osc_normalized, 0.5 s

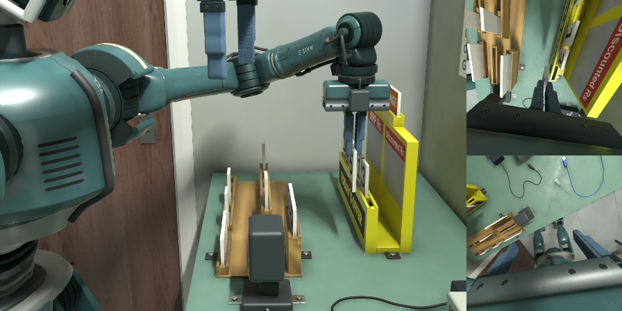R 352 -8 398, 0 0 -100, 0 -100 0, 110. L 469 337 194, -1 0 -100, 97 26 -1, 5. Base. Camera 560 -674 495, -29 91 -30, 96 29 -3

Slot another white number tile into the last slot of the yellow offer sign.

[0.000, 0.000, 0.000, 0.000, 0.000, 0.000, -1.00, 0.165, 0.034, -0.108, 0.000, 0.000, 0.000, 1.00, 0.000, 0.000, 0.000]
